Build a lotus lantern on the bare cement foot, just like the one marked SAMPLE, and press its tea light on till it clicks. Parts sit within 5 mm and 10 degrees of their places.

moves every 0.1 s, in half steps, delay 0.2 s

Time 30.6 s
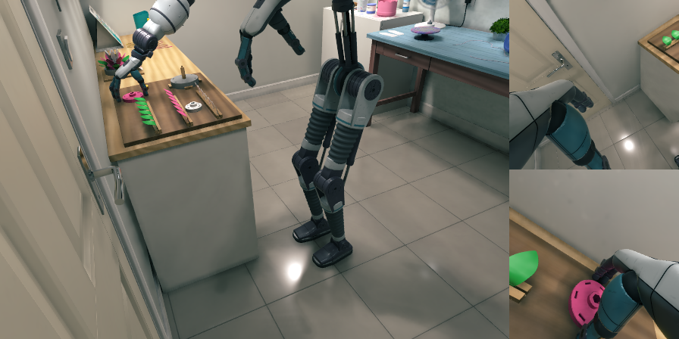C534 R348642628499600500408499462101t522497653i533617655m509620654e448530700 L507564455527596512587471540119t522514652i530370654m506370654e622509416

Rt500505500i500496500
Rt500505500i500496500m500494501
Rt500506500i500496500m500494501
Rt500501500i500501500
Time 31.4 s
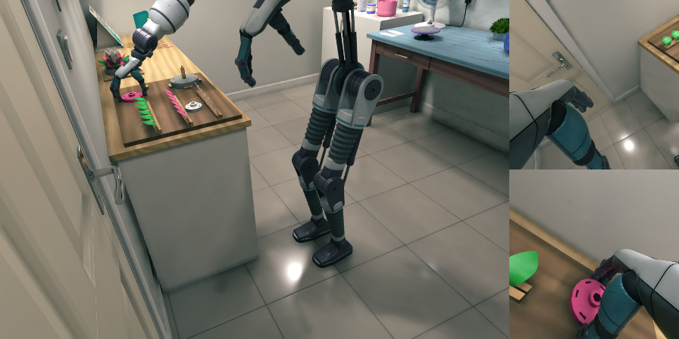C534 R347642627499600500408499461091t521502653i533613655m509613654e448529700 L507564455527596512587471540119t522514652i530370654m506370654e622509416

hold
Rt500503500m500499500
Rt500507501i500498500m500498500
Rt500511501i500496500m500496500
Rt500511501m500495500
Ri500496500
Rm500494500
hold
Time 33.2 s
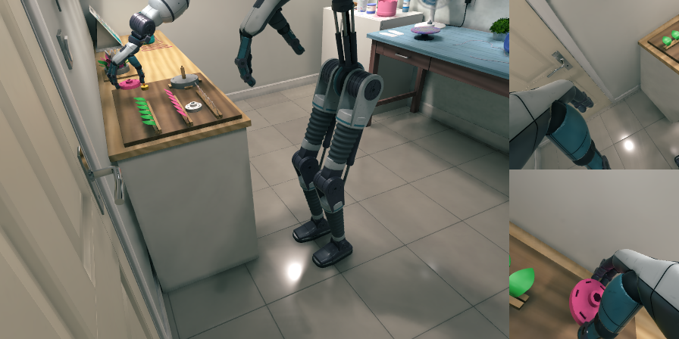C534 R350623630499600500408499460088t521504653i534612654m509612654e454522708 L507564455527596512587471540119t522514652i530370654m506370654e622509416

R569476567501482498500
R576494573500480500500
R577500574498480499500
R579502575499480497500
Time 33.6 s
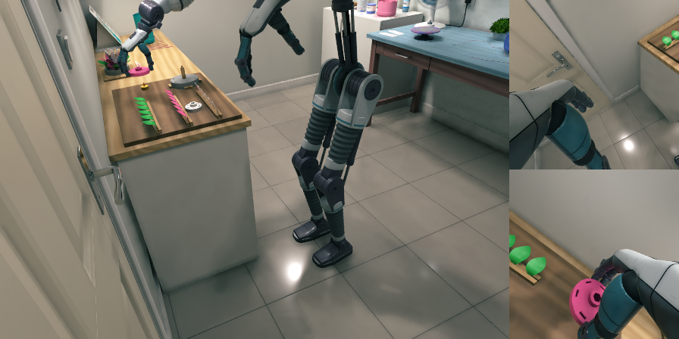C534 R363616642499600500414499449088t521504653i534612654m509612654e468517721 L507564456527596512587471540119t522514652i530370654m506370654e622509416

R577502574499480497500
R574504572499482497500
R568502567501482498500
R553502551501486498500
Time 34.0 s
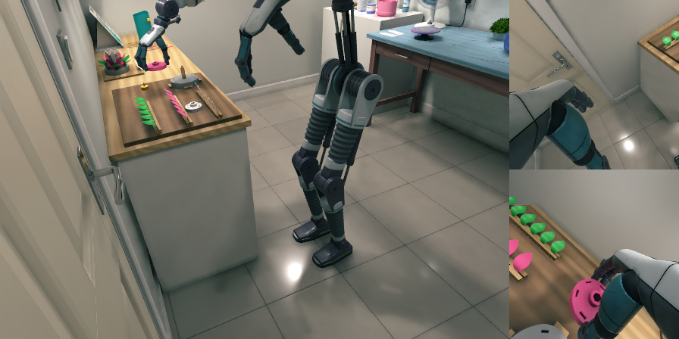C534 R379616657499600500421499438088t521504653i534612654m509612654e484513732 L507564455527596512587471540119t522514652i530370654m506370654e622509416

R536502535499490497500e536496518 Le500500500
R516502517
R505500504
hold
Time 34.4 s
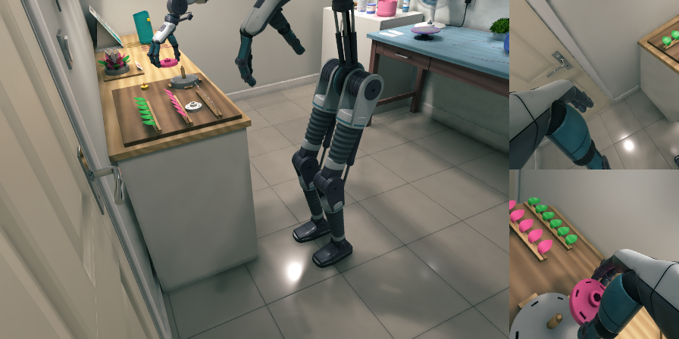C534 R387616665499600500427499432088t521504653i534612654m509612654e492511736 L507564456527596512587471540119t522514652i530370654m506370654e622509416

hold
R512500499t501510500i499496500
R525500499
R538500499
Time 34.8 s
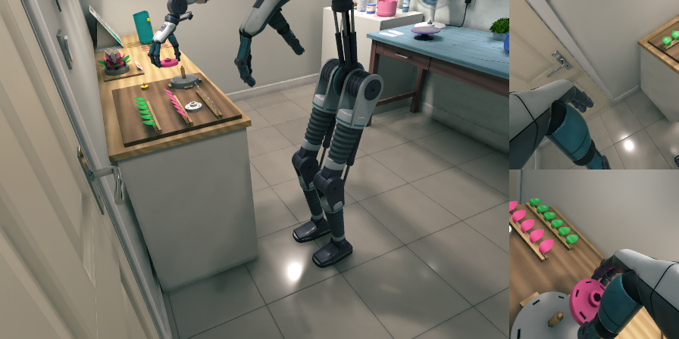C534 R388617665500600500426500432088t521504653i534612654m509612654e492511736 L506564455527596512587471540119t522514652i530370654m506370654e622509416

R547500499501500503500
R555502498
R553504497
R541508498
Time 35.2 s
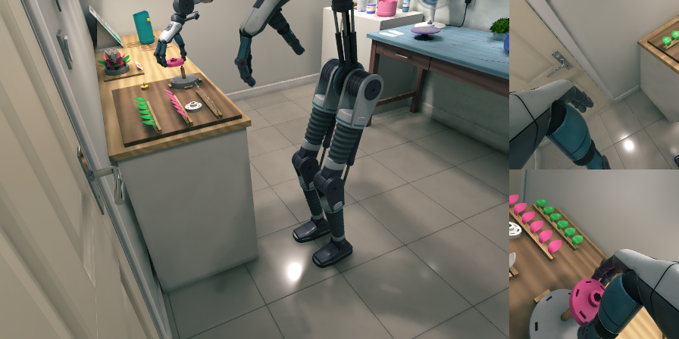C534 R397617665499600500426499432088t522504653i533612654m509612654e499509738 L507564456527596512587471540119t522514652i530370654m506370654e622509416

R525512499
R511516501
R503518499
R500518500
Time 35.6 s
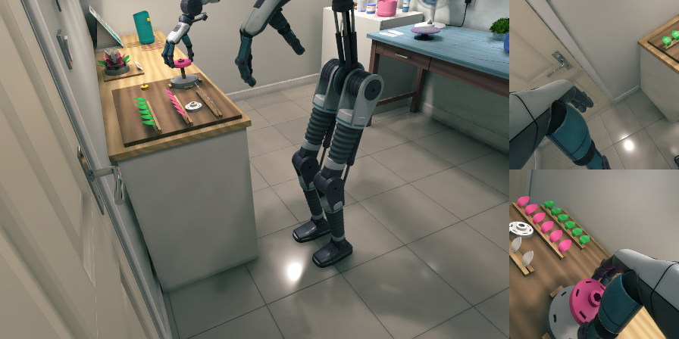C534 R403619665499600500426499432088t522504653i533612654m509612654e502508740 L507564455527596512587471540119t522514652i530370654m506370654e622509416

R500516500
R500512500
R500510500
R500508500
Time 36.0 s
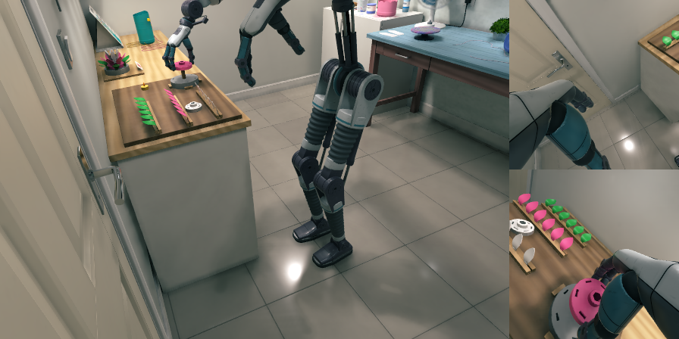C534 R403622664499600500426499432088t522504653i533612654m509612654e501509739 L507564455527596512587471540119t522514652i530370654m506370654e622509415

hold
hold
hold
R500508500
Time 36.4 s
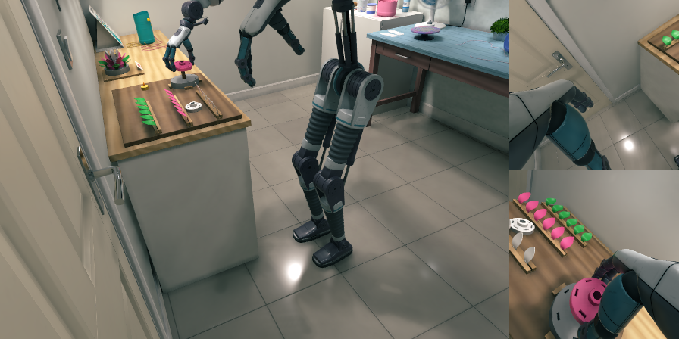C534 R403623664499600500426499432087t522504653i533612654m509612654e501509739 L507564455527596512587471540119t522514652i530370654m506370654e622509416

R499516502
R499528502
R498534499t499509500i500495501m500496500
R498534499t500510500i500492501m500496500
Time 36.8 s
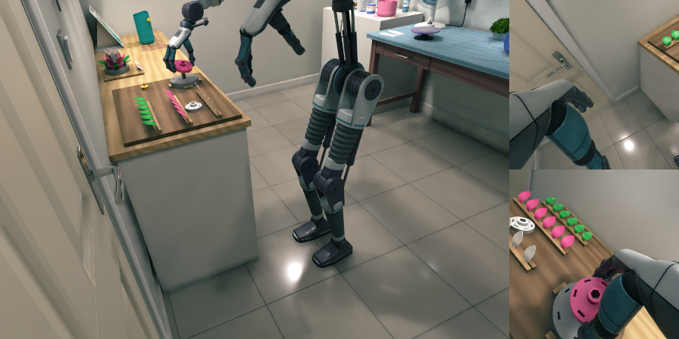C534 R403625665499600500426499432084t521506653i533612654m509608654e499509738 L507564455527596512587471540119t522514652i530370654m506370654e622509415

R498532499t501511500m500496500
R499528497t501510500i500495500m500496500
R499524497t501510500i500496500m500496500
R499518497
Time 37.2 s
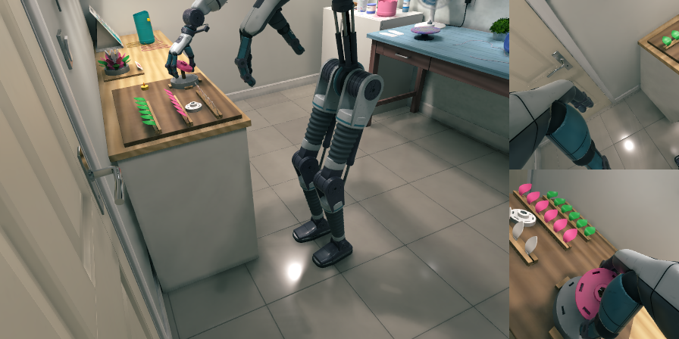C534 R403632665499600500426499432073t521511653i533605655m509603654e496510737 L507564456527596512587471540119t522514652i530370654m506370654e622509416

R498516499t501509500
hold
hold
hold
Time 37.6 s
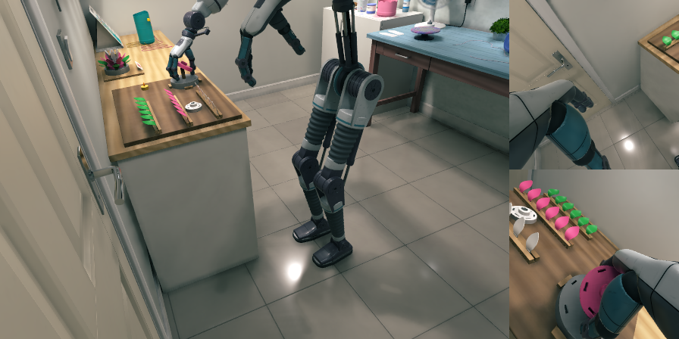C534 R404634664499600500426499432071t521511653i534604655m509601654e494511737 L507564455527596512587471540119t522514652i530370654m506370654e622509416

Rt500505500i500498500
Rt500499500i500499500
Ri500501500m500501500
hold
R497506501t500501500i500502500m500502500
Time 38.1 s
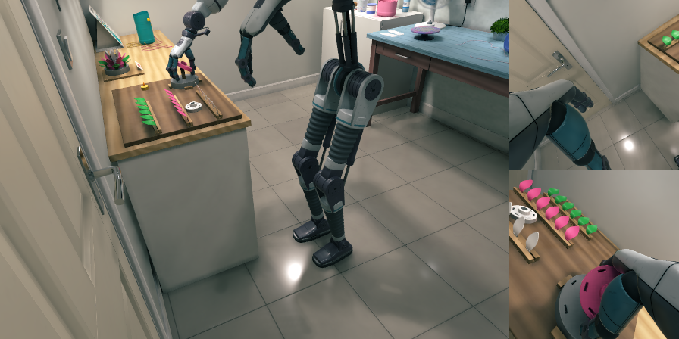C534 R403634664499600500427499432074t521508653i534605655m509601654e494511737 L507564455527596512587471540119t522514652i530370654m506370654e622509416

Rt500501500m500502500
Rt500497500i500505500m500506500
Rt500493501i499509500m500511500
Rt501489500i499513499m500513500
